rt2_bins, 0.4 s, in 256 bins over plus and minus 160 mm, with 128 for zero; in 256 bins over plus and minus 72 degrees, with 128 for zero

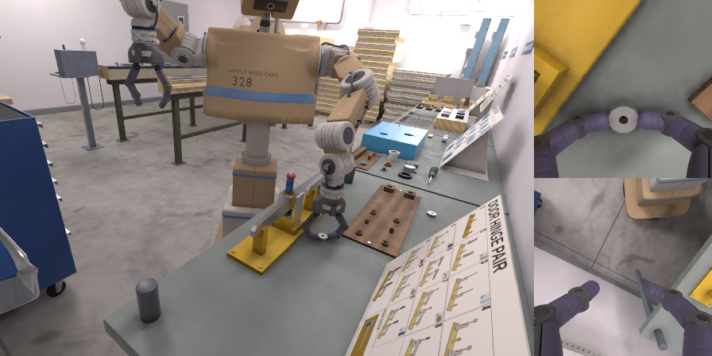R 357 -292 1146, 0 0 -100, 12 99 0, 50, tips 0 -33 146, 0 33 147. L 482 219 821, 0 0 -100, -16 99 1, 24, tips 0 21 129, 0 -19 129. Base. Camera 1149 36 1311, -91 1 -42, -2 100 8

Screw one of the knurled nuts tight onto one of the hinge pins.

0 128 128 128 128 128 128 154 128 128 128 128 128 128 128 128 153 128 128 128 239 128 125 127 128 130 128 128 128 128
